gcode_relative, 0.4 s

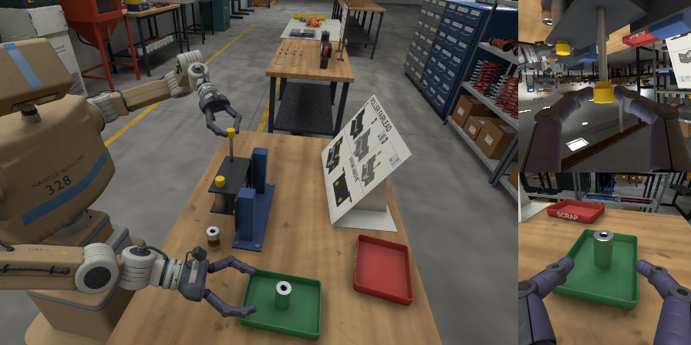R 734 -252 67, 94 20 -28, 21 -98 0, 72, tips 0 -44 146, 0 44 147. L 588 111 242, 63 -67 -41, 73 68 1, 19, tips 0 17 145, 0 -18 146. Base. Camera 816 -610 627, -16 80 -57, 98 21 3

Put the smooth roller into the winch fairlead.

T1 G91 G1 X29.8 Y7.5 Z-18.2 A0.0 B0.0 C0.0 S59.7
T1 M100 (thumb) 0.0 7.3 0.0
T1 M100 (index) 0.0 -7.0 0.0
T2 G91 G1 X0.0 Y0.0 Z0.0 A0.0 B0.0 C0.0 S4.0
